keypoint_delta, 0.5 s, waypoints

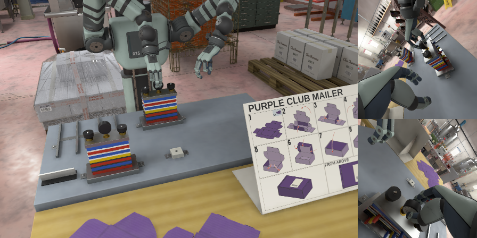R -106 469 1118, -1 100 0, 23 0 -97, 18, tips 12 22 105, 19 52 106, 6 53 105, -8 36 47. L 85 448 1153, 0 100 0, 76 0 65, 40, tips 13 -13 105, 20 -65 105, 6 -66 105, -8 -34 55. Base. Camera 648, -2 49 87, 100 4 0

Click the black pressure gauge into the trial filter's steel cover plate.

R491465501493500518507500478t501491500i501512499m500511500r500498508 L500500500497500497504500503t501500500i500499500m500500500r500500499 B500500500
